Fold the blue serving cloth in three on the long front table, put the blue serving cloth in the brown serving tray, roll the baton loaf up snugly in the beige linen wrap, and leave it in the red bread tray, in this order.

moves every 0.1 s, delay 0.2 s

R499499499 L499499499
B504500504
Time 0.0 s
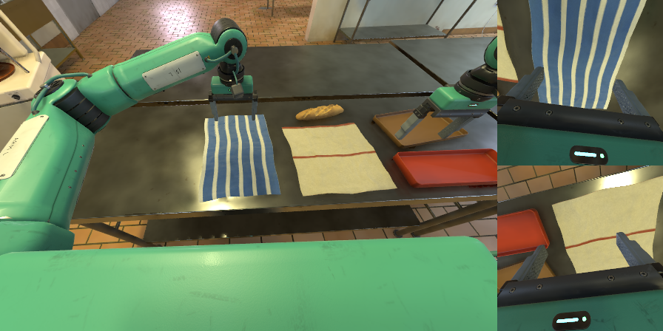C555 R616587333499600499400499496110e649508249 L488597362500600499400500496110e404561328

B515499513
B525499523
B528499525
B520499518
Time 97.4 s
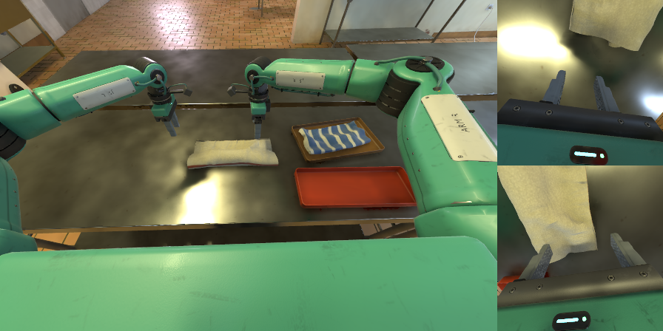C555 R506624377501600492494508599094e586552335 L425622373501600492505492400045e367559304

R462504470503500500504 L467490468503500500500
R464505473503500500500 L470491471502500500500
R470504477 L476493476502500500500
R479503483501500501500 L483494482
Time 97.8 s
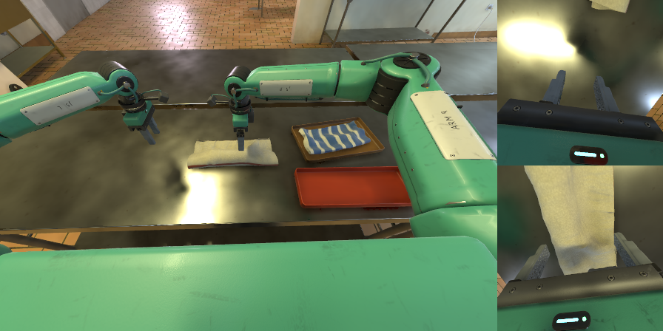C555 R492624365500600496494504600103e578551337 L413618361500600496505496400045e353558287

R488501490501500501500 L490496488
R495500495 L496497494500500501500
hold
hold
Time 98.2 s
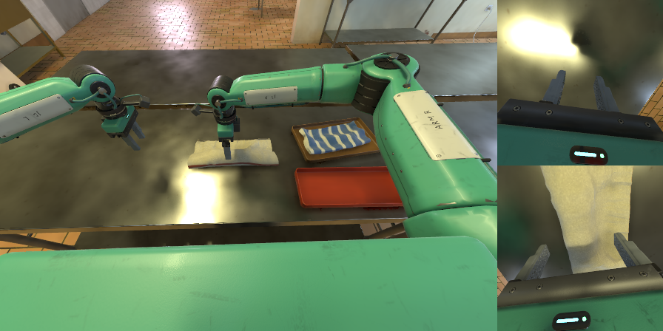C555 R481626357500600499494501600103e571552338 L403616352501600499505499400045e348557277

hold
R501502499
R501507499
R502514499
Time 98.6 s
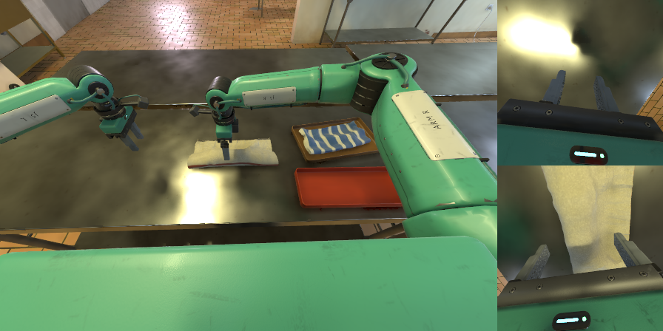C555 R480626357500600499494501600103e570552338 L402616351500600499505499400045e347557276

R502520499500500500497
R503525499
R503528499501500500497e496512500
R503527498e496511500
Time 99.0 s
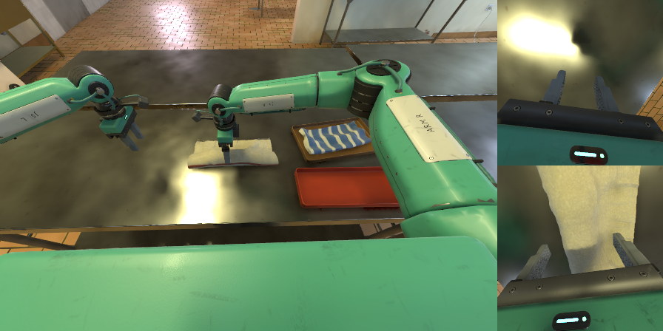C555 R480633357500600499494501600100e570555338 L402616352500600499505499400045e347557276

R502522499500500500497e498513499
R502516499
R502510499500500500497
hold
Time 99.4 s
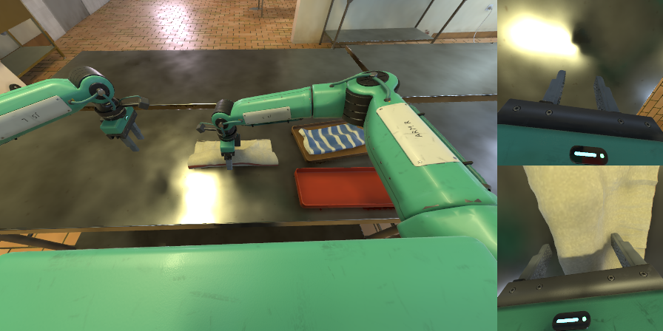C555 R481645356500600499494501600094e569561338 L403617351500600499505499400045e347558276

R501499499501500500497
R501498500
R501500499500500500497
hold
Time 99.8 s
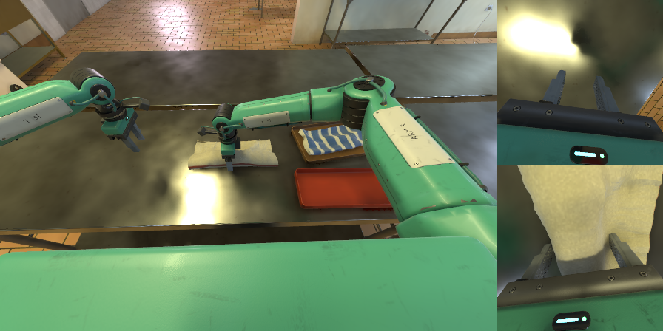C555 R481647356500600500494500600088e568563338 L402617351500600499505499400045e347557276

R501499499500500501497
hold
R501499499500500500497
hold
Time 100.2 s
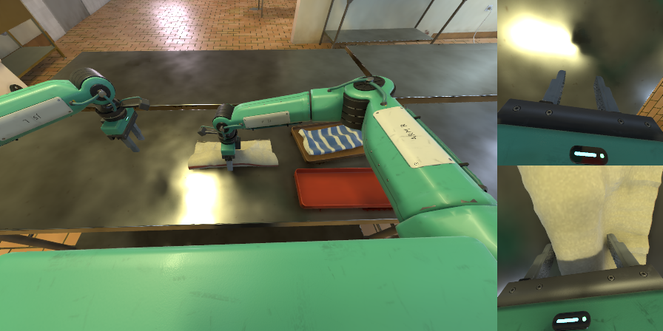C555 R481647356500600499494501600082e569563338 L402617351500600499505499400045e347557276

R501499499500500500497
hold
R501499499500500500497
hold
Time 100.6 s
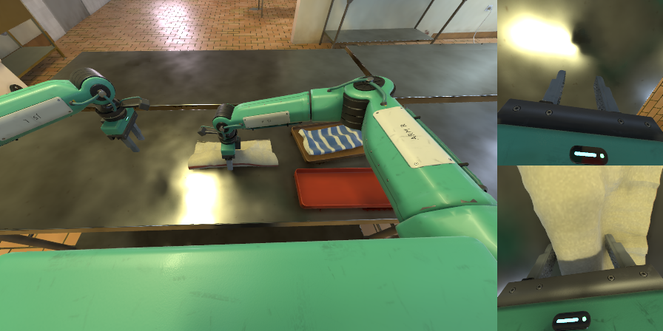C555 R481647356500600499494501600076e569563338 L402617351500600499505499400045e347557276

R501499499500500500497
hold
R501499499500500500497
hold
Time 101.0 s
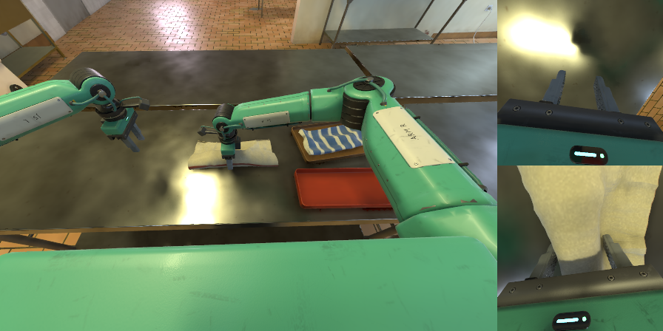C555 R481647356500600499494501600070e568563338 L402617351500600499505499400045e347557276

R501499499500500500497
hold
R501499499501500500497
hold
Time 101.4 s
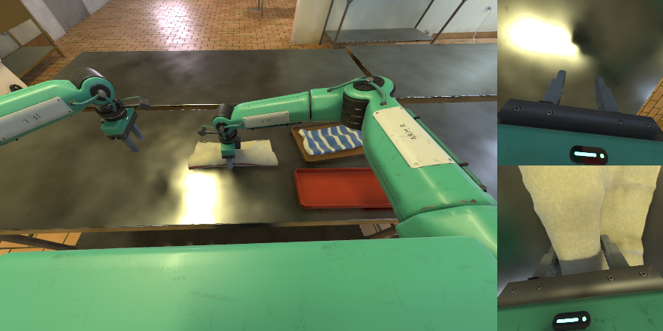C555 R481647356500600499494501600064e568563338 L402617351500600499505499400045e347557276

R501499499500500500497
hold
hold
hold
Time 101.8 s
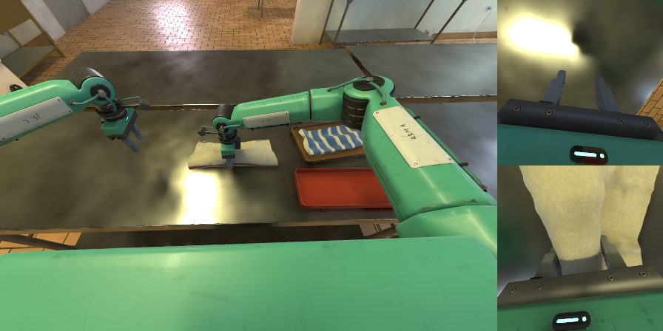C555 R481647357500600500494500600060e568563338 L402617351500600499505499400045e347557276

hold
R501495499
R501489499
R502481498
R505474497499500501500
R512468494498500501500
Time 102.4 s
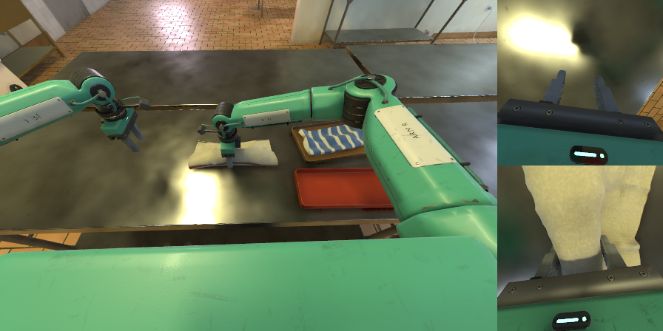C555 R481644356500600499494501600060e569562338 L402617351500600499505499400045e347557276

R521467491496501500500
R531468486493501499500
R539470483491501499500
R544473480489501500500
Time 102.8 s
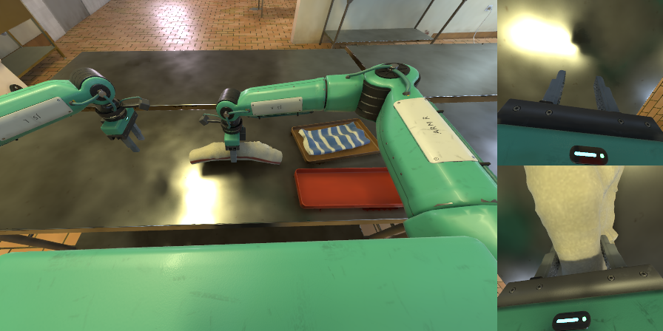C555 R487632354500600495495505600060e575556337 L403617351500600499505499400045e347557276

R547473480489501500500
R549476479489501499500
R549480478489501499500e541493484
R549486478489501499500e541497482
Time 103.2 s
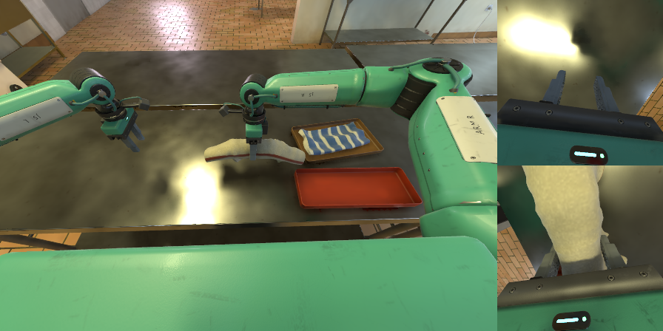C555 R506621346500598480497520598060e593552333 L402617351500600499505499400045e347557276

R551491478489500500500e542501479
R553497477489500500500e541505477
R553500476489500499500e540506475
R554501476489500499500e538505473
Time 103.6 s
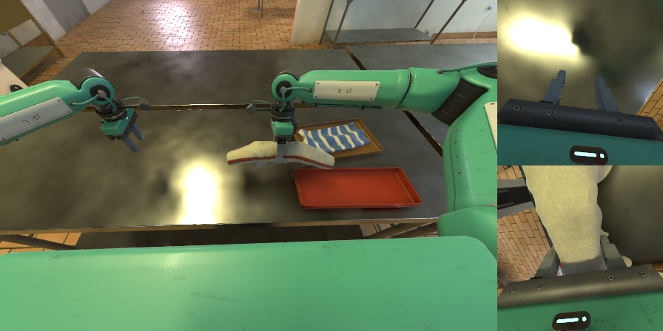C555 R526616337500594465498535594060e611551326 L402617351500600499505499400045e347557276

R553501476489499499500e537505471
R553500477490499499500e534505470
R553501477490500499500e531504469
R553501476489500500500e532504466
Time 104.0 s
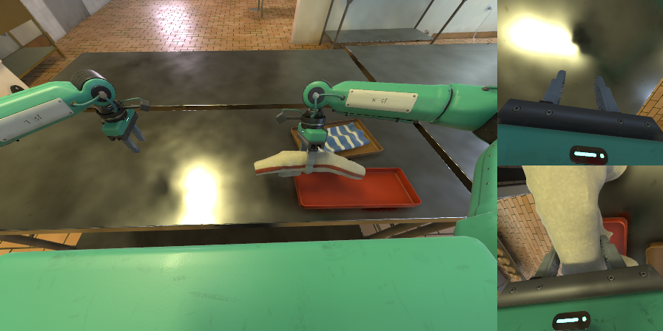C555 R548617327501587451498549587060e628553314 L402618352500600499505499400045e347557276

R553500476489500500500e528505466
R552500477490500499500e526504467
R551502477490499499500e523505468
R548504479489499499500e518504472
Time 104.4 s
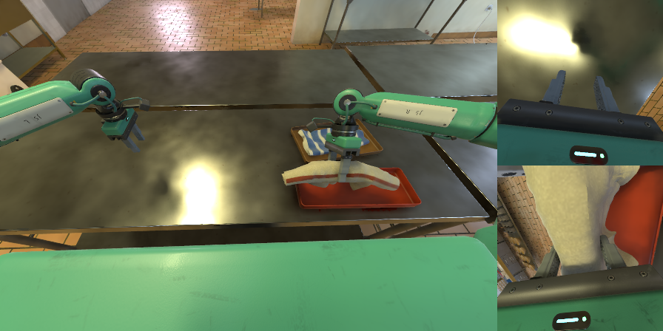C555 R570618318500578438498562578060e642555299 L402618352500600499505499400045e347558277

R542508482490500499500e513505477 L500499499
R533515487490500499500e506506489
R523522493492499499500
R512527503
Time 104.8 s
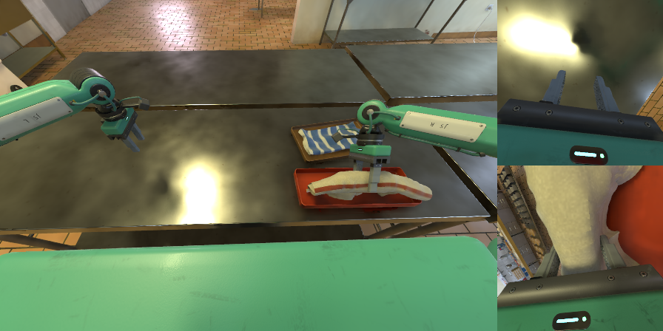C555 R589620310501568427498573568060e650556286 L402617352500600499505499400045e347557277

R504529510502500500500
R500525514509500500500
R499519515514500500500
R499513514517500500500
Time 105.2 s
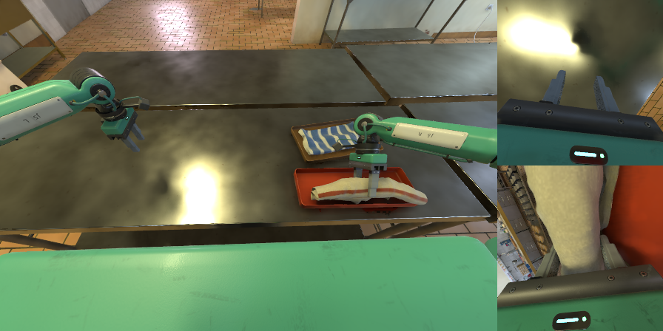C555 R594632312501566425498575566060e650560286 L402617352500600499505499400045e347557276

R499509513518500500500
R500507511519500500500
R500506510520500500500
R500505509520500500500
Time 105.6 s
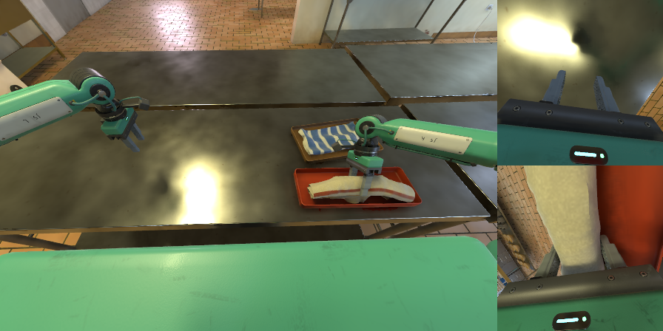C555 R594637317501580440498560580060e651560284 L402617352500600499505499400045e347557277

R500504508519501500500
R500503506519501501500
R500502505519500501500
R500503505518500500500
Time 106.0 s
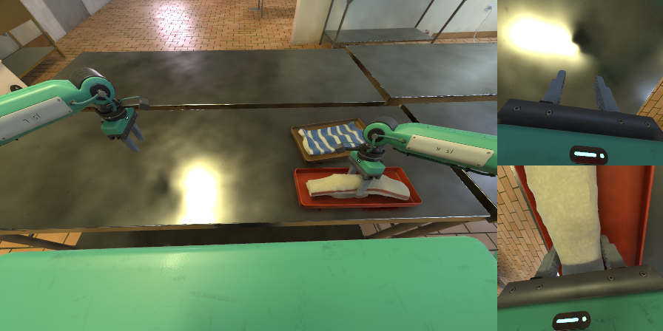C555 R594641322501595468498532595060e655559276 L402617352500600499505499400045e347557277

R500504504516500500500
R500505503513500500500
R500505502510500500500
R499504501
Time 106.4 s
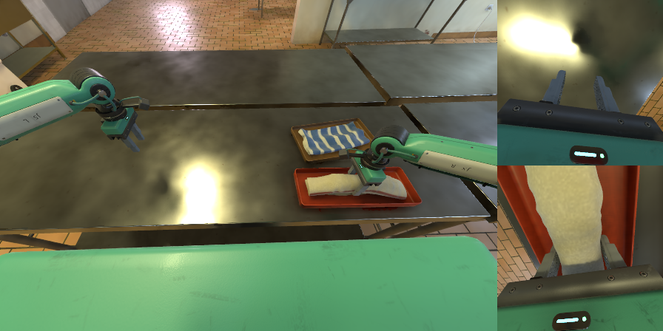C555 R594643324500600493498507600060e658559267 L402617352500600499505499400045e347557277

R499504499502500500500
hold
R500500499
hold
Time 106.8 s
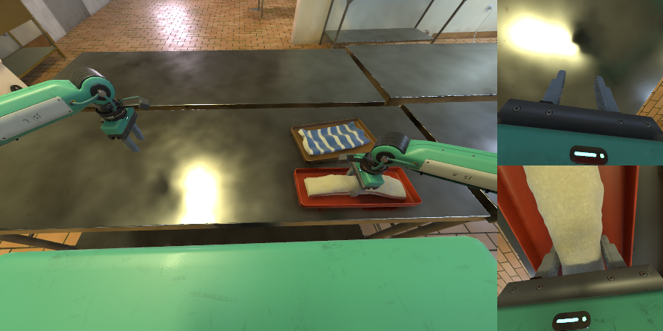C555 R593645325500600500498500600060e659560265 L402617352500600499505499400045e347557277

hold
R500500499500500500525
hold
hold
hold
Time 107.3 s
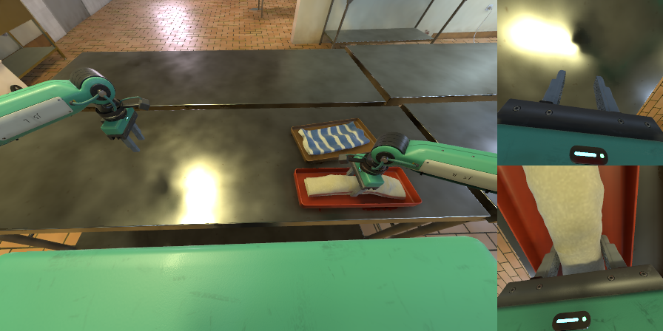C555 R593645325500600499498501600070e659560265 L402617352500600499505499400045e347557277

hold
R500498499
hold
R501496500
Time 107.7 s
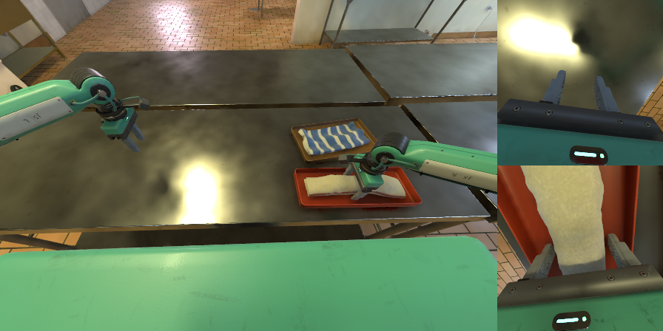C555 R593645325500600499498501600085e659560265 L402617352500600499505499400045e347557277

R501493500500500500503
R500487500e501494500
R500480499
R500471498
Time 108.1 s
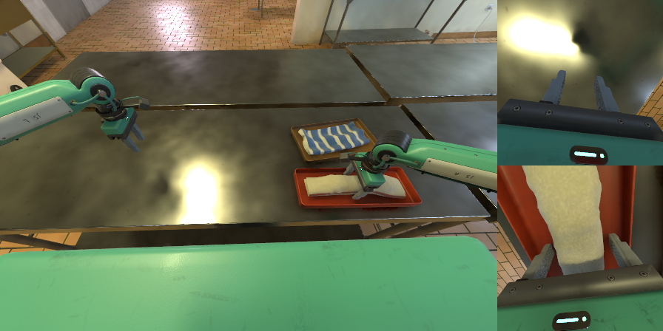C555 R594643325500600499498501600088e659560264 L402617352500600499505499400045e347557277

R500464496500500500505
R500459494
R501458491500500500505
R501459488
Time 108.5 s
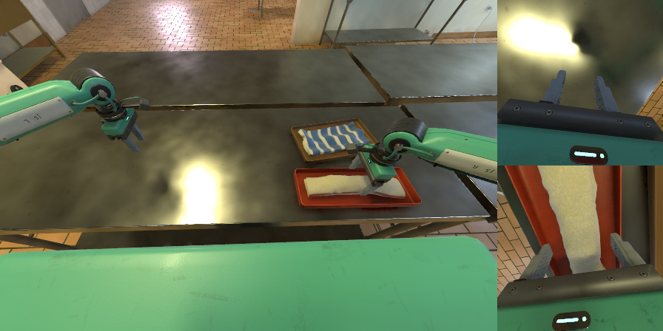C555 R594633325500600500498500600093e659557261 L402617352500600499505499400045e347558277

R501464487
R500474489
R500483493
R500491496
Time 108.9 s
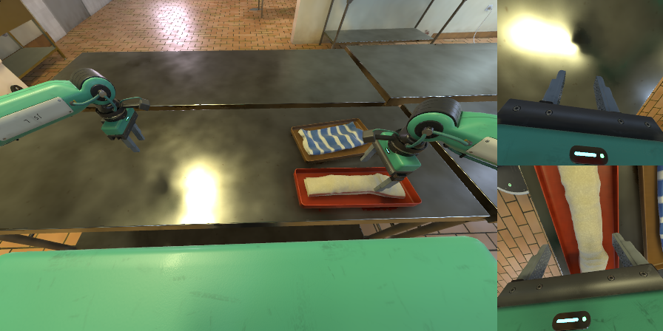C555 R594615320500600500498500600098e661555255 L402617352500600499505499400045e347558277

R500497498500500500503
hold
hold
hold
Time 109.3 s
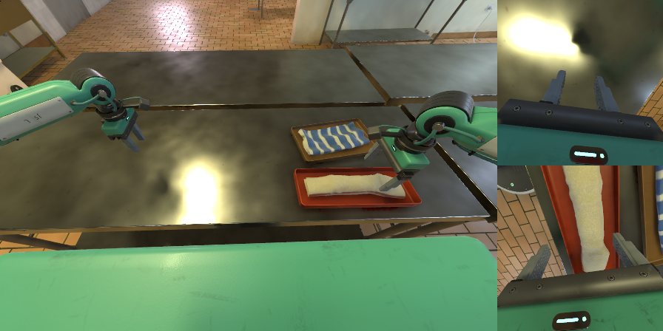C555 R594612319500600500498500600101e661555254 L402617352500600499505499400045e347558277

hold
hold
hold
R499499500
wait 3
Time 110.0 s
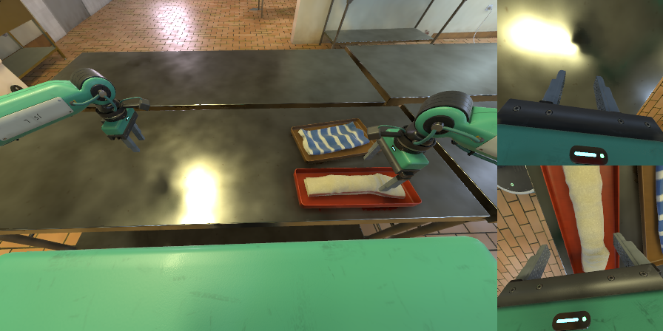C555 R594612319500600500498500600101e661555254 L402617352500600499505499400045e347558277

hold
hold
hold
hold
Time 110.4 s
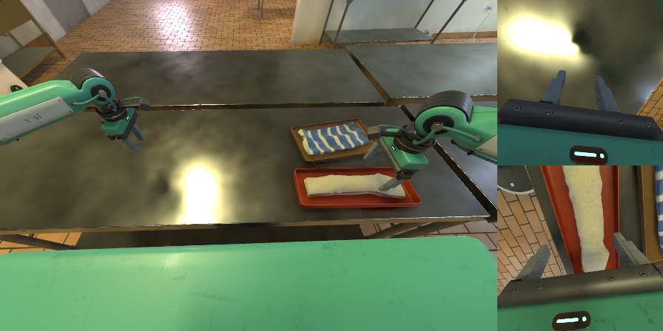C555 R594612319500600500498500600101e661555254 L402617352500600499505499400045e347558277

hold
hold
hold
hold
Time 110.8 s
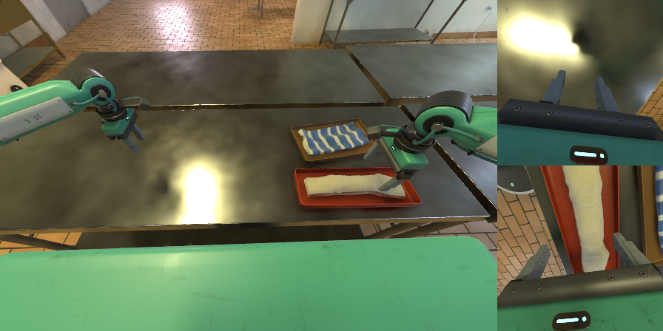C555 R594612319500600500498500600101e661555254 L402617352500600499505499400045e347558277

done
